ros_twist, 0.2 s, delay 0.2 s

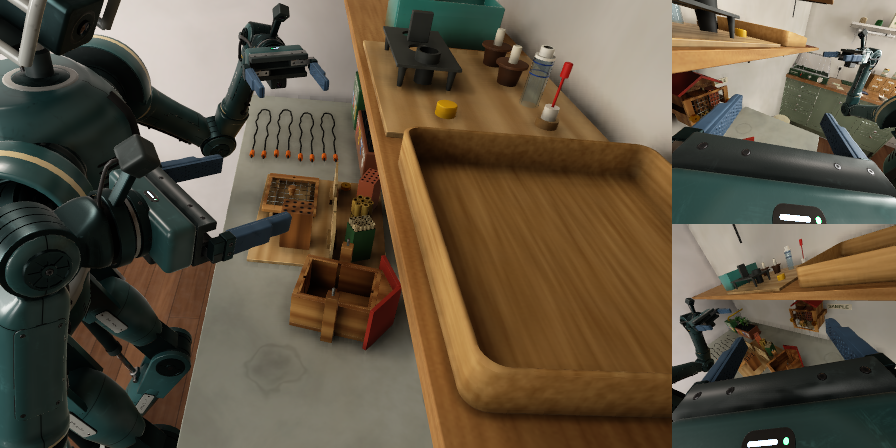R 341 -332 505, 78 62 -13, 61 -79 -7, 110. L 413 97 450, 30 -95 -7, -96 -29 -4, 110. Base. Camera 358 -803 822, 15 79 -60, 99 -10 11

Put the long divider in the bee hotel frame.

right_twist: {linear: {x: 0.000, y: 0.000, z: 0.000}, angular: {x: 0.00, y: 0.00, z: 0.00}}
right_gripper: {position: 0.110}
left_twist: {linear: {x: 0.000, y: 0.000, z: 0.000}, angular: {x: 0.00, y: 0.00, z: 0.00}}
left_gripper: {position: 0.110}
cmd_vel: {linear: {x: 0.010, y: -0.014}, angular: {z: 0.00}}
